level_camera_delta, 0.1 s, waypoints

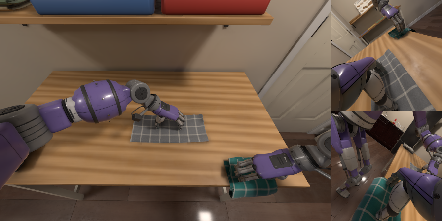R 292 488 107, -1 100 0, -100 -1 -2, 77, tips 15 1 124, 21 93 125, 4 93 125, -12 93 122. L 13 502 310, 1 100 0, -100 1 1, 80, tips 15 1 124, 21 -94 125, 4 -94 125, -12 -94 122. Base. Head 0 52. Camera 1317, 0 78 62, 100 0 0

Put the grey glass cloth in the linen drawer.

R500500500500500500499t500500500i500500499m500500500r500500500 L500502500499498501498t500498500i500502500m500501500r500501500 B500500500 E498499
